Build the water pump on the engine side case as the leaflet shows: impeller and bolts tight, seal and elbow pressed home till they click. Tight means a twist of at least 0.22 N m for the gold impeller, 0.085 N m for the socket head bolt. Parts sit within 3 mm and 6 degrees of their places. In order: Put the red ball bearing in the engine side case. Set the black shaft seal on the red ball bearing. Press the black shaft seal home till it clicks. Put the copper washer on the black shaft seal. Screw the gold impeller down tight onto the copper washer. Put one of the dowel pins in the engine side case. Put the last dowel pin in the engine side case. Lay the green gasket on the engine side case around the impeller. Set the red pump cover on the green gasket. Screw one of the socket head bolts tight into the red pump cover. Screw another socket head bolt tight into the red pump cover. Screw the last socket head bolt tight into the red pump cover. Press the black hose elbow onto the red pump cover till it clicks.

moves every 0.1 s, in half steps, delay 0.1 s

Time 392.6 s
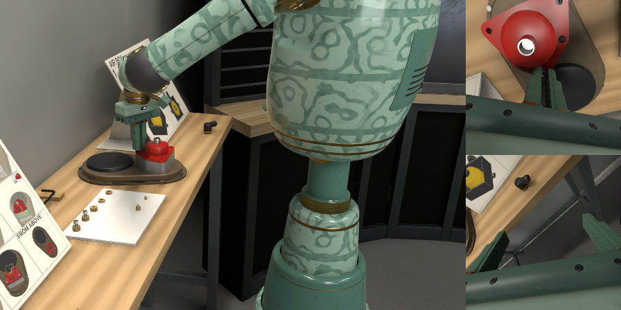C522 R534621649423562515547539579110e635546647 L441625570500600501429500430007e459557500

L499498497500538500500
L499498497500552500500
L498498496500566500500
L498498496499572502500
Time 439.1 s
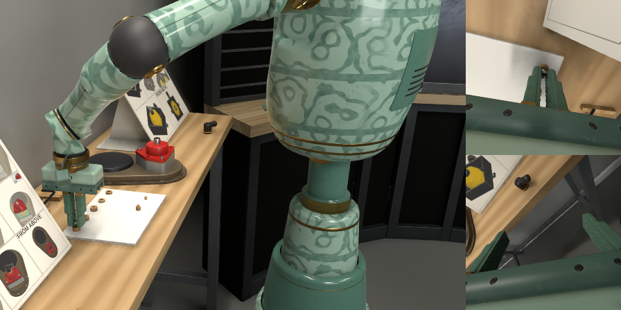C522 R534621649423562515547539579110e635546647 L422637486499600500401499513009e464537448

L502434501500496500500
L502416504500482500500
L505416512499468497500
L513422529499462497500
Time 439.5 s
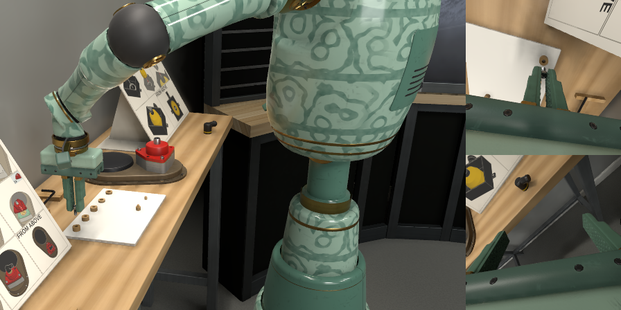C522 R534621649423562515547539579110e635546647 L423624487499600500400499505009e466529442

L521434547500462500500
L529454566500462500500
L533472575501460498500
L536486581501460498500e474512536
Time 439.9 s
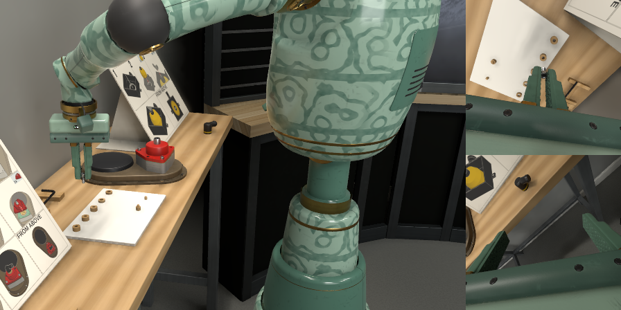C522 R534621649423562515547539579110e635546647 L427612498499600500403499477009e464527444

L535492583500462500500e474516540
L535496583500462500500
L536498581500462500500
L536498581500462500500
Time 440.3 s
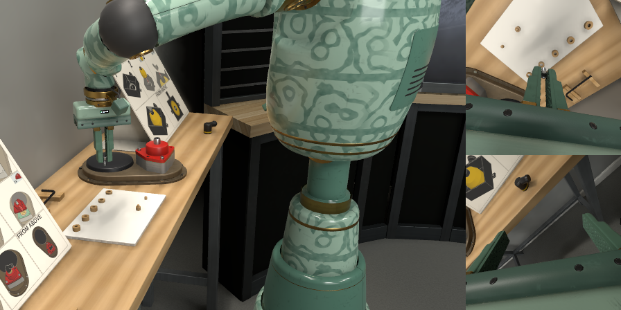C522 R534621649423562515547539579110e635546647 L434610515499600500413499451009e459532453

L536498581500462500500
L536498581501462498500
L534496580503462499500
L536496581502460501500
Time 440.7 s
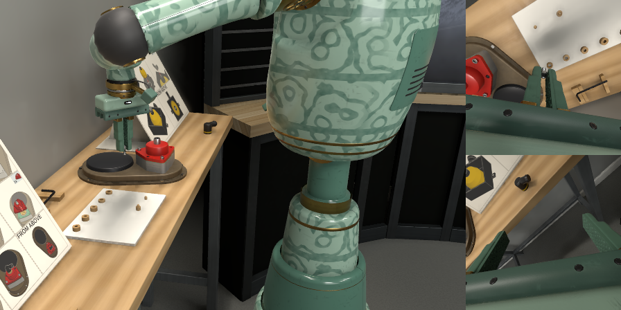C522 R534621649423562515547539579110e635546647 L441610532500600500430500429009e454537465

L537498580500462500500
L536496581500462500500
L536496581500462500500
L536498581500462500500
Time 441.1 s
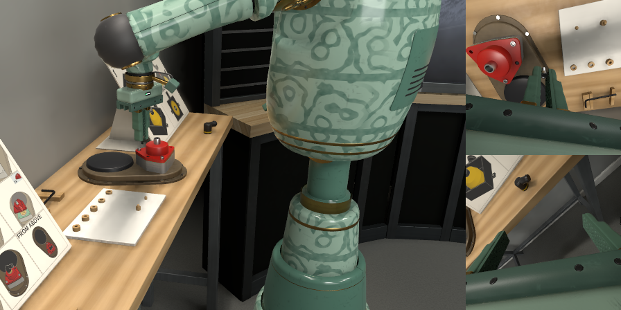C522 R534621649423562515547539579110e635546647 L449609549499600500452500412009e451540480

L536498581502460501500
L536502581502460501500
L535508579502462501500
L531526569500462500500
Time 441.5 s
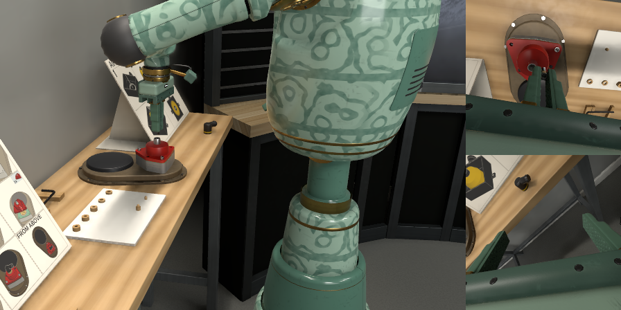C522 R534621649423562515547539579110e635546647 L456610567499600500479500402009e451543497

L526542559502464501500
L516548535503476499500
L508542514503488499500
L502526501502494501500
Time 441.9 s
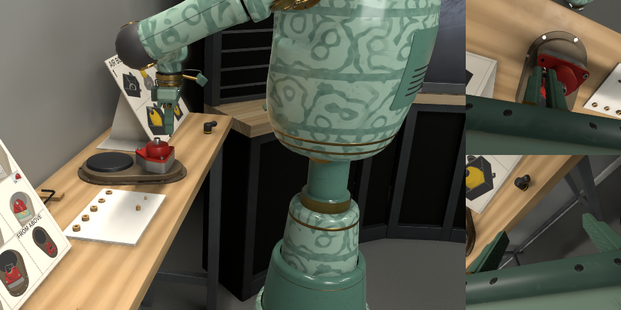C522 R534621649423562515547539579110e635546647 L460618577500600500500500400009e455548506

hold
hold
hold
L501502498
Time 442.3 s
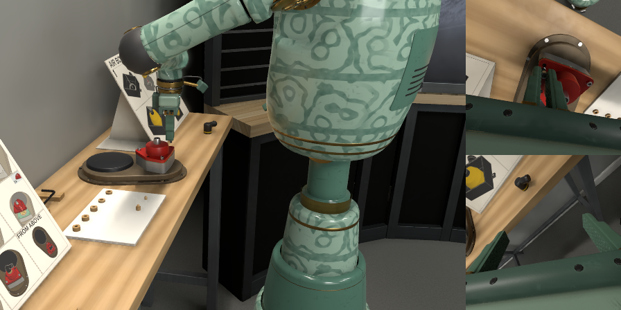C522 R534621649423562515547539579110e635546647 L460620577499600501502501400009e455549506

L501506498
L503510499
L503510499
L501510498
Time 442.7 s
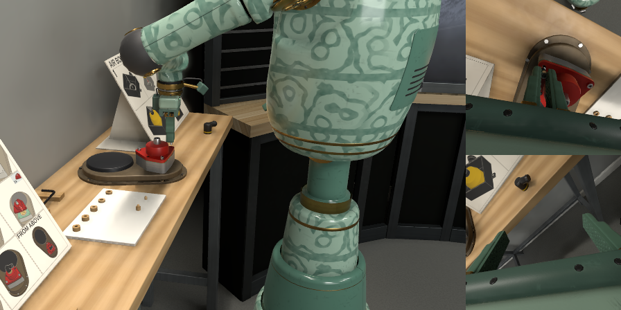C522 R534621649423562515547539579110e635546647 L461622577499600500502500400009e456550507

L501510498
L500512500
L500512500
L500500500
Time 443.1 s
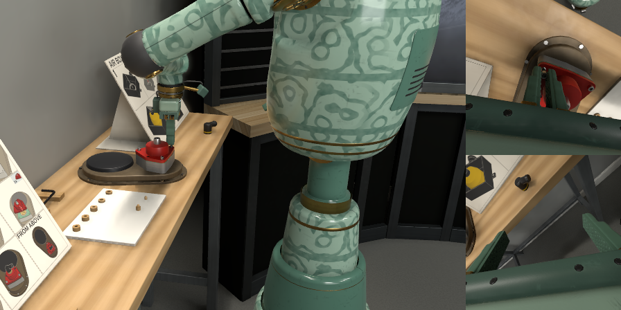C522 R534621649423562515547539579110e635546647 L461623577499600501502501400009e456551507

hold
hold
hold
hold
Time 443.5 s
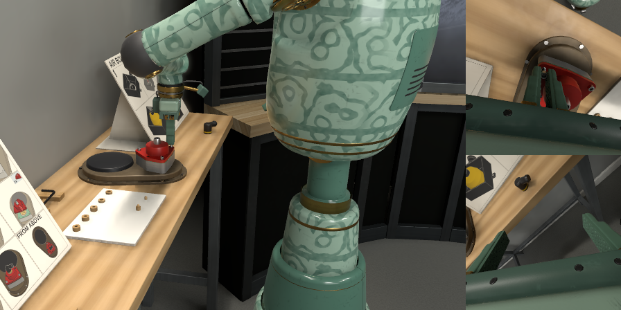C522 R534621649423562515547539579110e635546647 L461623577499600501502501400009e456550507

hold
L500502500
L500504500
hold
hold
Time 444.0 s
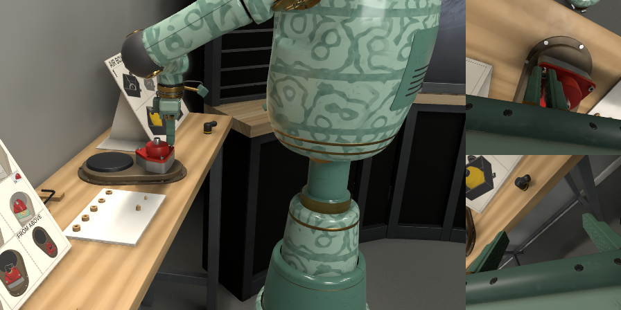C522 R534621649423562515547539579110e635546647 L461623577499600501502501400009e456551507

L500490500
L500480500
L500482500
L501492498
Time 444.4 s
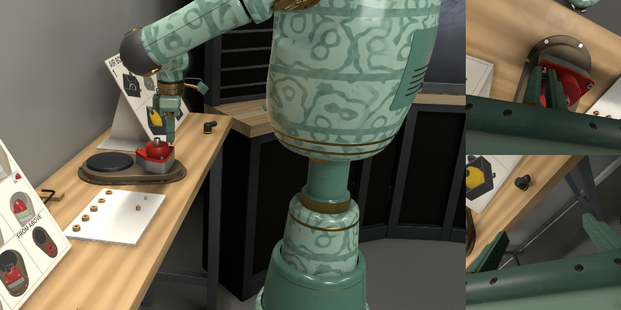C522 R534621649423562515547539579110e635546647 L461621577499600501502501400009e455549506

hold
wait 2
L498502499
L498506499
L500510500
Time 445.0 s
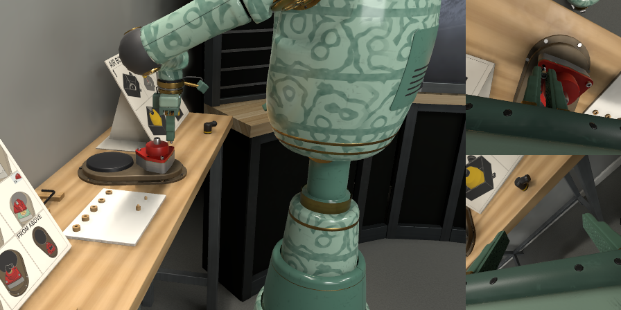C522 R534621649423562515547539579110e635546647 L461621577499600500502500400009e455549506

L500512500
L500510500
L501510498
L501510498
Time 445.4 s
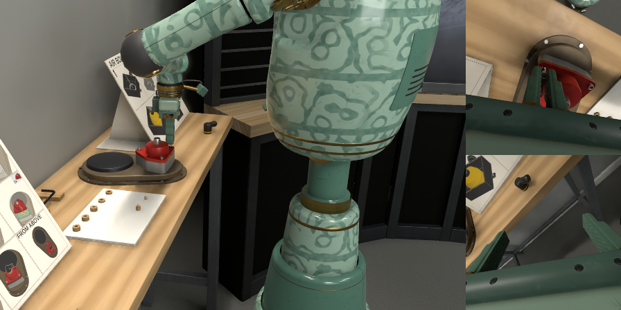C522 R534621649423562515547539579110e635546647 L460623577499600500502500400009e456551506

L500512500
L500512500
L502510501
hold
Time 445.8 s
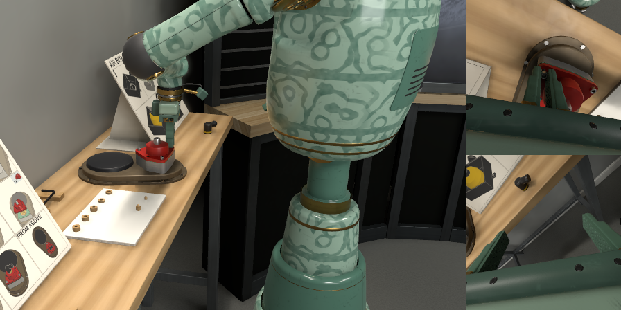C522 R534621649423562515547539579110e635546647 L460626577499600501502501400009e457552507

hold
L501500498500508500500
L501500498498546499500
L501502498498588499500
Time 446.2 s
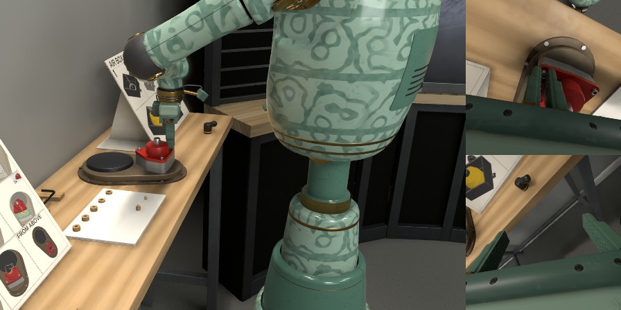C522 R534621649423562515547539579110e635546647 L461626577499600501496501400009e457552507

L501502498500606500500
L501502498500608500500
L499502497498608499500
L500502496498610499500
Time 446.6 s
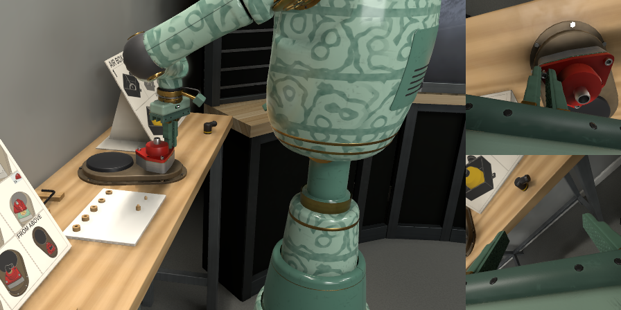C522 R534621649423562515547539579110e635546647 L461626578499600501429500430009e457551507

L499502495500608500500
L499502495499606502500
L497502494499608502500
L497502494497608501500
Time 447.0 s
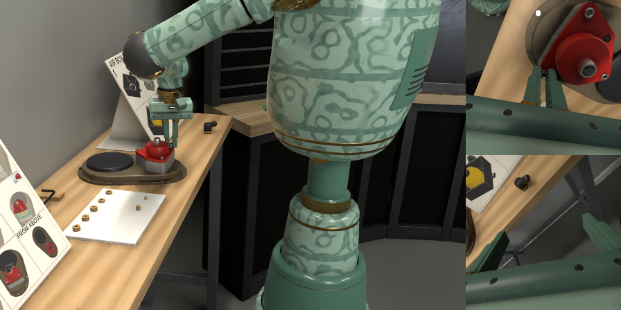C522 R534621649423562515547539579110e635546647 L461626578500600501400500501009e457551507

L496502495497606501500
L494502494499608502500
L494502494499610502500
L493502496499608502500
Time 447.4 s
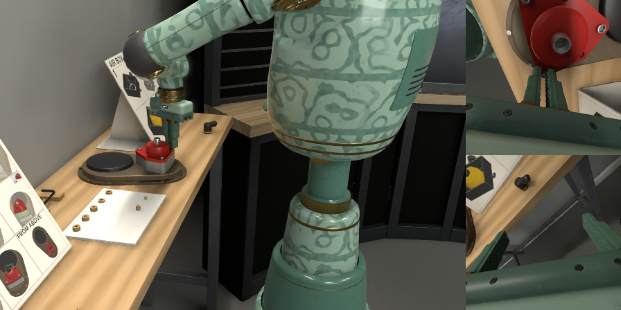C522 R534621649423562515547539579110e635546647 L462626578500600501429500571009e457551508

L493502496499608502500
L493502496500608500500
L492502498499610502500
L492502498501608503500
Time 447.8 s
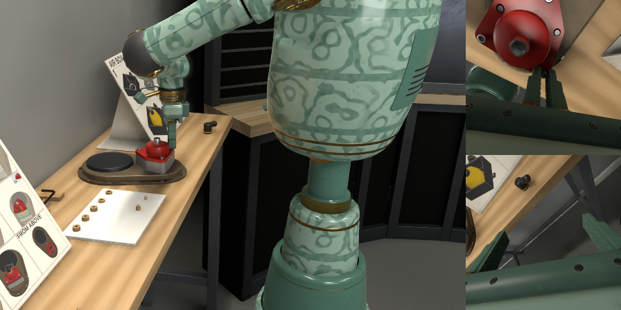C522 R534621649423562515547539579110e635546647 L462626577500600500500500600009e456550508

L491502499502608501500
L491502499500608500500e496492502
L493502500499610502500e495492504
L493502500501608503500
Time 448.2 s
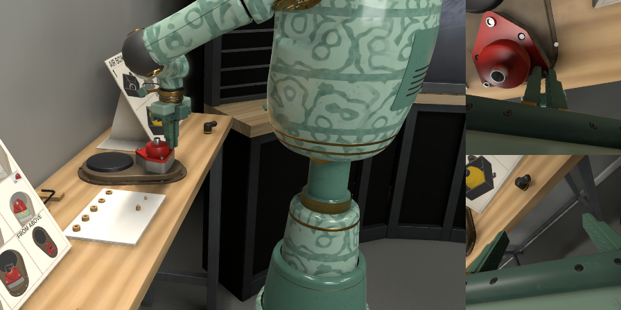C522 R534621649423562515547539579110e635546647 L462626577500600500571500571009e456549508

L493502500502608501500
L495502501500606500500
L495502501500606500500
L496502502500602500510
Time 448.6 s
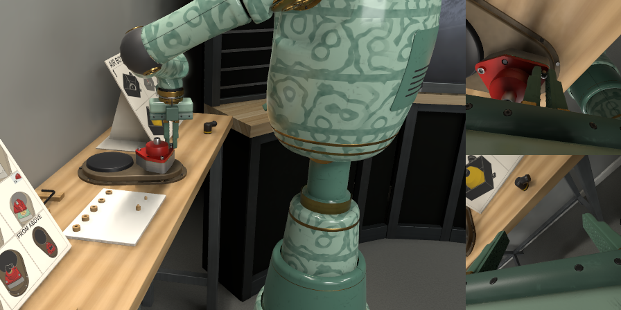C522 R534621649423562515547539579110e635546647 L461626577499600500600501500009e455549508

L496502502500564500503
L498502503500518500500
L499502502500458500500
L499502502502412501500
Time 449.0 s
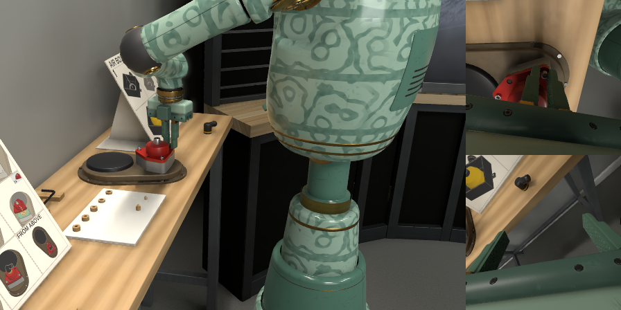C522 R534621649423562515547539579110e635546647 L461626577500600500594500467012e455549508

L497502501502390501500
L498502499500384500500
L498502499500384500500
L497500501499384502500
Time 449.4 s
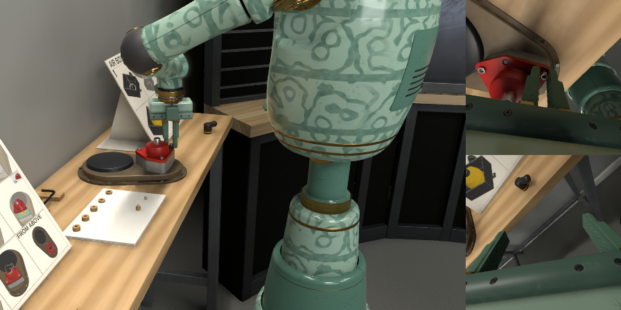C522 R534621649423562515547539579110e635546647 L461626577500600500590500543012e456550508

L498500499499386502500
L498500499500384500500
L498500499500384500500
L498500499500386500500
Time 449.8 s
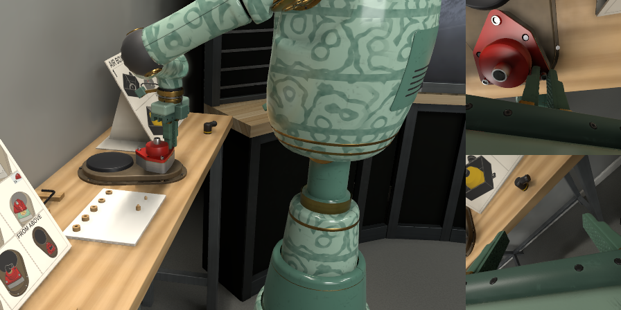C522 R534621649423562515547539579110e635546647 L461626577500600500529500596012e456550507

L500500500499386502500
L500500500500386500500
L500500500500386500500
L501498498500386500500
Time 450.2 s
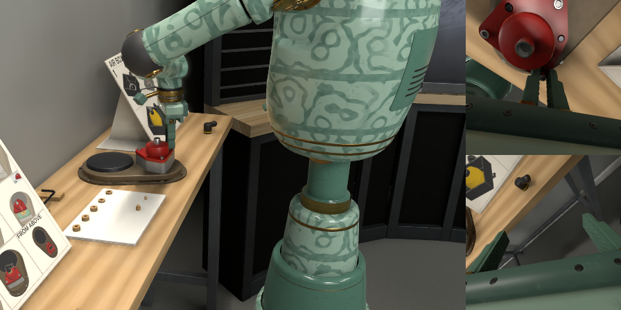C522 R534621649423562515547539579110e635546647 L460626577500600500449500586012e456551507

L500498500500386500500
L500498500500386500500
L500498500500388500500
L499498502499386502500
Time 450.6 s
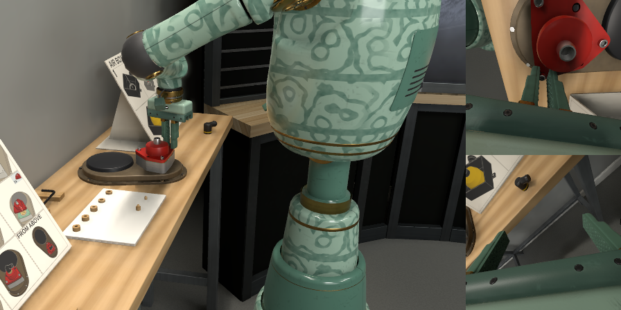C522 R534621649423562515547539579110e635546647 L461626577500600500402500521012e456551507

L499498502499386502500e500494504
L499498502500386500500
L497498501502386501500
L497500501502386501500
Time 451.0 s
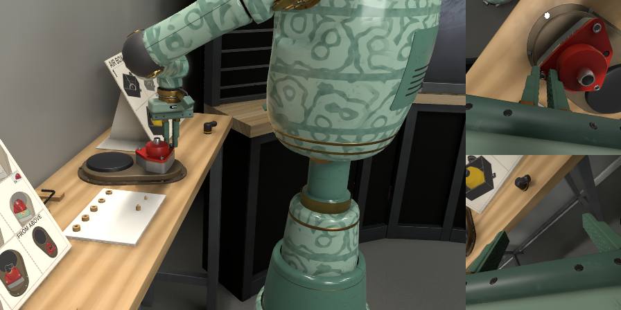C522 R534621649423562515547539579110e635546646 L461626577500600500419500442012e457551507

L498500499500386500500
L498498499500384500500
L500498500500386500500
L501498498500388500500
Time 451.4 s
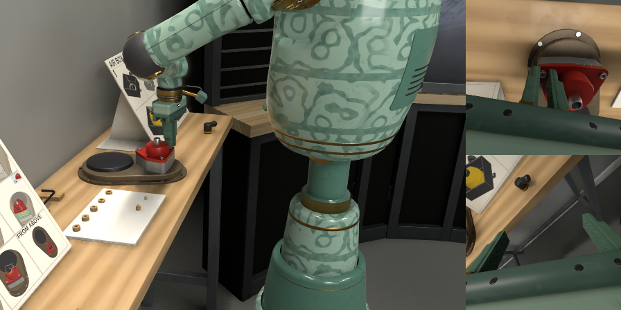C522 R534621649423562515547539579110e635546647 L460625577500600500488500401012e457551507

L501500498500386500500
L500500500499392502500
L500500500499430502500
hold
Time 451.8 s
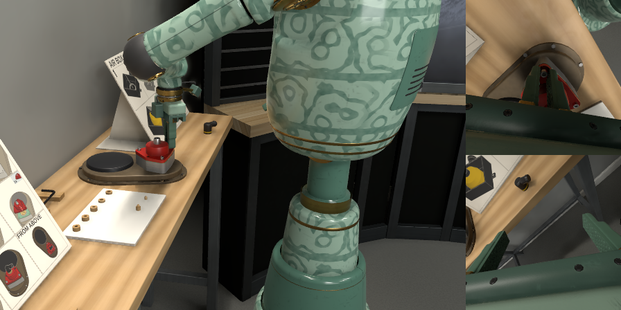C522 R534621649423562515547539579110e635546647 L460625577499600500560500420012e457552507

hold
L502498501502500501488
hold
L499498502
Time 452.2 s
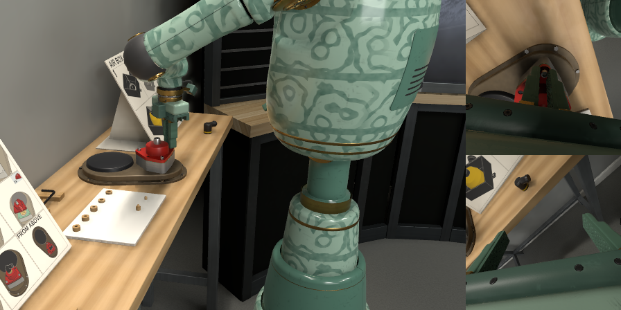C522 R534621649423562515547539579110e635546647 L461625577499600500564501423008e457552507

hold
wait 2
L500498500501516498500
L500498500501538498500
L502498501500570500500
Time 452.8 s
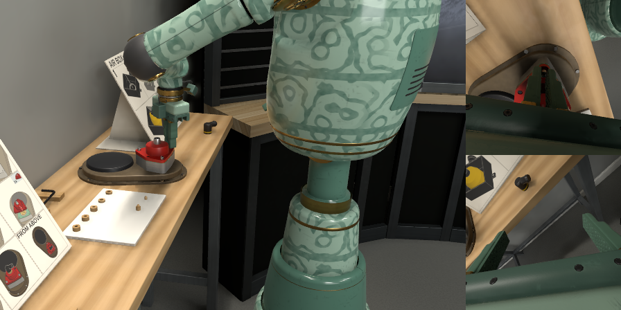C522 R534621649423562515547539579110e635546646 L461625577500600500558501419008e457552506

L502498501500596500500
L502498501500606500500
L501498498500610500500
L501498498498612499500
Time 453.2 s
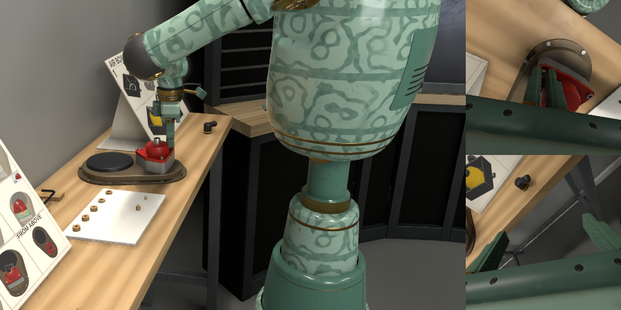C522 R534621649423562515547539579110e635546647 L461625577499600501494501400008e457552507

L502498497498612499500
L502498497500612500500
L500498496500612500500
L500498496498612499500
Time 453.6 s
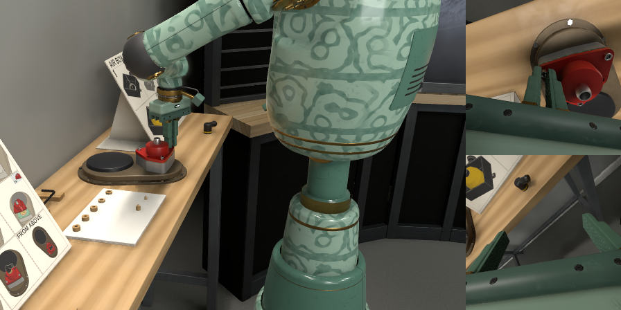C522 R534621649423562515547539579110e635546646 L461626578499600501424500436008e457551507

L499498495497612501500
L499498495499610502500
L499498495499610502500
L497498494499612502500
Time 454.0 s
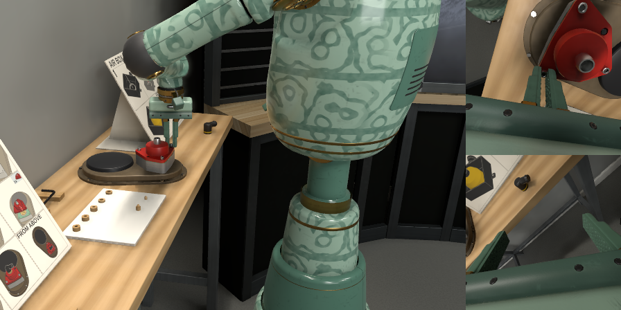C522 R534621649423562515547539579110e635546646 L461626578500600501401500511008e457551507

L497498494497612501500
L494498494499612502500
L494498494499610502500e495490501
L494498494499610502500
